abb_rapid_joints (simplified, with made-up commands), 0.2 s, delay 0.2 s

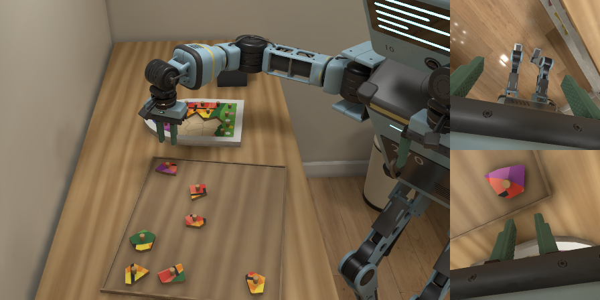R joints 125 75 -87 77 -91 96 -27, 500 -581 81, 0 -1 -100, 50 -87 1, 27. L joints 139 27 -61 114 -58 115 -81, 350 107 289, 0 0 -100, 0 -100 0, 110. Torso joints 335. Base. Camera 1142 413 915, -52 -61 -60, -75 66 -1
T_ROB_R: MoveAbsJ [125.1,74.6,-86.8,77.5,-90.9,96.3,-27.1], v10, fine, tool0;
T_ROB_R: g_MoveTo 27.0;
T_ROB_L: MoveAbsJ [139.2,26.9,-60.8,114.4,-57.9,115.0,-81.1], v10, fine, tool0;
T_ROB_L: g_MoveTo 110.0;
Set_torso [335.5];
Set_base [0.0,0.0,0.0];

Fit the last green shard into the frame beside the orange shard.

T_ROB_R: MoveAbsJ [124.6,62.0,-86.6,73.1,-90.5,95.7,-23.5], v300, fine, tool0;
T_ROB_L: MoveAbsJ [139.2,27.0,-60.8,114.4,-57.9,114.9,-81.1], v10, fine, tool0;
